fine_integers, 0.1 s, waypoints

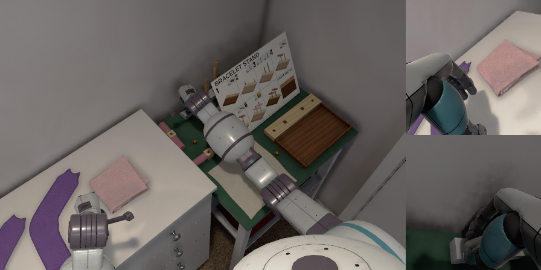R 943 -269 51, 14 -6 -99, 95 -28 15, 13, tips 22 38 153, 30 72 155, 6 71 154. L 560 241 264, -1 0 -100, -100 0 1, 60, tips 21 -18 153, 30 -98 154, 6 -98 154. Base. Camera 42 192 1364, 47 -28 -83, -51 -86 0
94327,-26945,5065,24145,17935,1248,1312,2156,3790,15294,3017,7189,15454,562,7095,15377,56039,24102,26445,22185,-22171,-38,6003,2106,-1761,15299,2972,-9788,15444,602,-9820,15421,0,0,0

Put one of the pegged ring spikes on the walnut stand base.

94324,-26953,5026,24206,17971,1300,13,2253,4458,15162,2970,6490,15219,572,6907,15284,56113,24123,26433,22214,-22212,0,6014,2091,-1757,15294,2971,-9796,15441,600,-9813,15396,-56,-45,2
